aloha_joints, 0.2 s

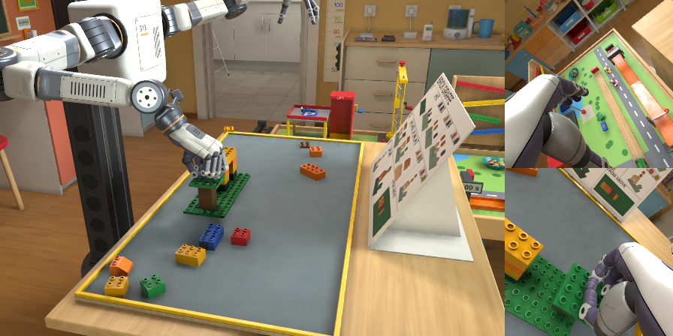R joints 115 96 -124 111 -107 45 -161, 474 -474 79, 2 0 -100, 100 5 2, 0, tips 17 40 104, 20 51 105, 7 44 64, -10 42 57, -22 41 52. L joints 101 63 -68 108 78 -92 42, 534 304 337, 0 0 -100, -100 0 0, 96, tips 15 12 123, 21 -106 124, 4 -106 125, -13 -107 122, -28 -104 102. Torso joints 615. Camera 807 -1339 517, -24 88 -40, 97 25 -1
[1.755, 1.091, -1.183, 1.877, 1.366, -1.608, 0.742, 1.00, 0.015, 0.012, 0.123, 0.021, -0.106, 0.124, 0.004, -0.106, 0.125, -0.013, -0.107, 0.122, -0.028, -0.104, 0.102, 1.999, 1.668, -2.172, 1.929, -1.873, 0.779, -2.817, 0.00, 0.017, 0.040, 0.104, 0.020, 0.051, 0.105, 0.007, 0.044, 0.064, -0.010, 0.042, 0.057, -0.022, 0.041, 0.052, 0.615]

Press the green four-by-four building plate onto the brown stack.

[1.759, 1.084, -1.183, 1.871, 1.366, -1.613, 0.741, 1.00, 0.015, 0.012, 0.123, 0.021, -0.106, 0.124, 0.004, -0.106, 0.125, -0.013, -0.107, 0.122, -0.028, -0.104, 0.102, 1.995, 1.663, -2.158, 1.928, -1.854, 0.808, -2.825, 0.00, 0.020, 0.057, 0.095, 0.023, 0.035, 0.097, 0.007, 0.045, 0.063, -0.010, 0.042, 0.056, -0.021, 0.042, 0.051, 0.614]
